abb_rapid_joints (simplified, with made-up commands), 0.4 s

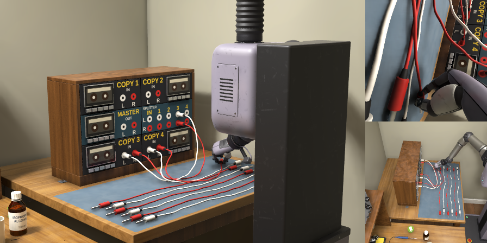R joints 107 61 14 94 -37 30 -81, 501 -403 814, 42 -54 -73, 79 62 0, 0, tips 12 31 104, 13 51 106, 5 37 58, -8 34 52. Torso joints 821. Base. Camera -802 1023 1334, 71 -68 -19, -69 -73 0
MoveAbsJ [106.7,61.4,13.7,94.1,-37.1,30.5,-81.4], v10, fine, tool0;
g_MoveTo 0.2;
Set_thumb [12.2,31.2,104.2];
Set_index [12.9,51.2,105.8];
Set_middle [5.2,36.8,58.4];
Set_ring [-8.1,33.6,51.9];
Set_torso [820.6];
Set_base [0.0,0.0,0.0];

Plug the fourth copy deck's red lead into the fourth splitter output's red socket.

MoveAbsJ [138.4,70.2,-2.6,104.0,-44.3,14.0,-89.1], v400, fine, tool0;
g_MoveTo 0.0;
Set_thumb [14.3,43.3,100.2];
Set_index [14.9,37.2,100.8];
Set_middle [5.2,36.8,55.4];
Set_ring [-8.1,33.6,48.7];
